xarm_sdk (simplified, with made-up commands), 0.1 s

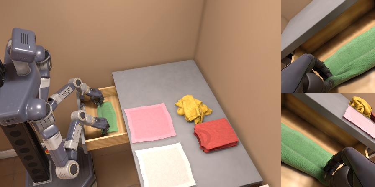R 365 -56 731, 4 10 -99, 100 -1 4, 0, tips 17 46 121, 20 62 126, 4 58 125, -13 53 122, -28 55 109. L 365 156 730, 3 -5 -100, -100 0 -3, 2, tips 16 -44 122, 19 -62 126, 4 -61 126, -13 -54 122, -28 -55 109. Base. Camera 344 -1142 2180, 17 66 -73, 97 -24 0
right.set_servo_cartesian([365.1, -55.8, 730.7, 177.9, -6.0, 89.8])
right.set_gripper_position(0)
right.move_thumb(17.0, 45.7, 121.3)
right.move_index(19.9, 62.0, 126.2)
right.move_middle(4.4, 57.6, 125.0)
right.move_ring(-12.7, 53.2, 121.9)
right.move_little(-28.0, 55.4, 109.0)
left.set_servo_cartesian([365.4, 155.6, 729.7, -178.2, -3.0, -90.1])
left.set_gripper_position(16)
left.move_thumb(16.4, -44.5, 121.7)
left.move_index(19.3, -61.7, 125.9)
left.move_middle(4.2, -60.9, 126.1)
left.move_ring(-12.6, -53.9, 121.9)
left.move_little(-28.0, -55.0, 109.0)
base.move(0.0, 0.0, 0.0)

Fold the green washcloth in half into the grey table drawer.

right.set_servo_cartesian([352.5, -56.2, 722.2, 180.9, -6.0, 89.5])
right.move_thumb(18.8, 66.5, 110.5)
right.move_index(20.0, 43.0, 118.7)
right.move_middle(4.6, 50.6, 121.0)
right.move_ring(-12.7, 53.1, 121.9)
left.set_servo_cartesian([353.5, 156.1, 720.4, -180.5, -2.9, -90.0])
left.set_gripper_position(0)
left.move_thumb(18.7, -65.4, 111.2)
left.move_index(19.7, -42.4, 118.4)
left.move_middle(4.7, -50.0, 121.1)
left.move_ring(-12.4, -54.0, 121.3)
left.move_little(-27.9, -55.5, 109.0)
